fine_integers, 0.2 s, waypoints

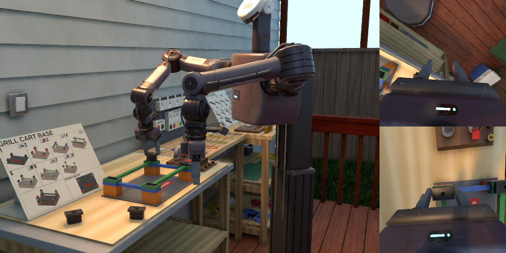R 413 -354 123, -25 -24 -94, -70 71 1, 57. L 438 304 196, 0 0 -100, 25 97 0, 52. Base. Camera 837 1401 564, -32 -93 -18, -94 33 0
41269,-35397,12346,10681,-25980,1794,5651,43810,30365,19571,4030,31137,-12,5240,0,0,0

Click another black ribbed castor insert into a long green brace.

41266,-35403,10726,10674,-25989,1822,4803,43814,30373,19561,4030,31134,-1,5240,-4,-3,0
